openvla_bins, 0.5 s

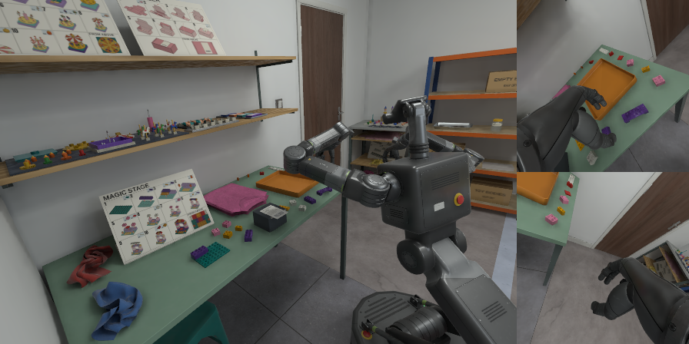R 769 -49 1439, 9 94 34, -37 -29 88, 44, tips 15 17 125, 24 76 125, 6 76 125, -10 40 66, -21 39 60. L 366 -42 1343, 9 93 35, 55 24 -80, 58, tips 15 -10 124, 24 -82 126, 6 -84 125, -10 -40 66, -21 -39 60. Base. Camera 648, -9 -94 -34

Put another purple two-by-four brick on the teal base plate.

128 128 128 128 128 128 117 128 128 128 128 128 128 128 128 128 128 128 128 128 128 128 55 168 82 124 92 114 140 128 126 128 128 130 128 128 130 128 128 128 128 128 128 126 128 128 128
